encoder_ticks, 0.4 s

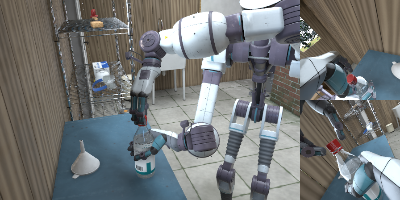R joints 49 1 -18 101 112 106 -46, 760 -285 107, 74 -54 -40, -59 -81 0, 33, tips 22 33 151, 30 88 153, 6 85 154. L joints 137 -4 -106 82 79 -85 104, 730 -266 252, 1 -1 -100, -95 -31 -1, 45, tips 22 -25 154, 33 -90 155, 9 -90 155. Torso joints 470. Camera 1364 171 638, -78 -49 -39, -52 85 -4
2610,2056,1839,3196,3321,3260,1524,33,22,33,151,30,88,153,6,85,154,3611,1999,847,2976,2946,1086,3233,45,22,-25,154,33,-90,155,9,-90,155,470

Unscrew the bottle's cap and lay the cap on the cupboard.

2614,2055,1839,3196,3321,3262,1520,18,23,57,145,30,80,152,6,71,149,3584,2039,887,3012,2892,1126,3127,43,22,-27,153,34,-90,155,9,-89,155,468
